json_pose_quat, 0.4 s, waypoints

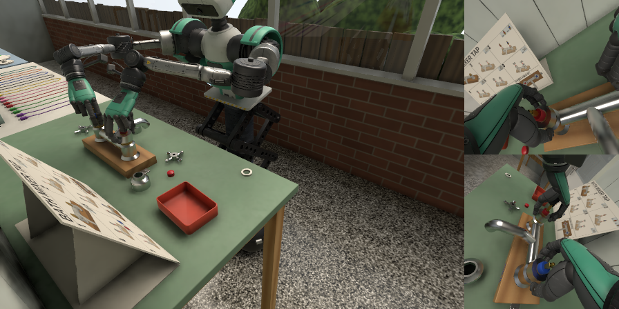R 617 -92 961, -1 -2 -100, 31 95 -2, 45, tips 14 16 124, 24 77 126, 6 76 126, -10 42 56, -22 41 51. L 618 89 962, 0 1 -100, -98 -21 0, 45, tips 16 -16 124, 24 -76 125, 6 -75 126, -10 -42 56, -22 -42 51. Base. Camera 942 839 1380, -61 -56 -56, -66 75 -4
{"right": {"position": [0.617, -0.092, 0.961], "rotation": [0.004, -0.156, -0.988, 0.009], "gripper": 0.045, "thumb": [0.014, 0.016, 0.124], "index": [0.024, 0.077, 0.126], "middle": [0.006, 0.076, 0.126], "ring": [-0.010, 0.042, 0.056], "little": [-0.022, 0.041, 0.051]}, "left": {"position": [0.618, 0.089, 0.962], "rotation": [0.003, -0.778, 0.628, 0.004], "gripper": 0.045, "thumb": [0.016, -0.016, 0.124], "index": [0.024, -0.076, 0.125], "middle": [0.006, -0.075, 0.126], "ring": [-0.010, -0.042, 0.056], "little": [-0.022, -0.042, 0.051]}, "base": [0.000, 0.000, 0.000]}

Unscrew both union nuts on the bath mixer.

{"right": {"position": [0.616, -0.091, 0.960], "rotation": [0.003, -0.544, -0.839, 0.005], "gripper": 0.050, "thumb": [0.015, 0.014, 0.124], "index": [0.024, 0.080, 0.126], "middle": [0.006, 0.078, 0.126], "ring": [-0.010, 0.042, 0.059], "little": [-0.022, 0.040, 0.055]}, "left": {"position": [0.617, 0.087, 0.961], "rotation": [0.001, -0.460, 0.888, 0.001], "gripper": 0.050, "thumb": [0.015, -0.015, 0.124], "index": [0.024, -0.078, 0.125], "middle": [0.006, -0.079, 0.126], "ring": [-0.010, -0.041, 0.064], "little": [-0.022, -0.040, 0.055]}}
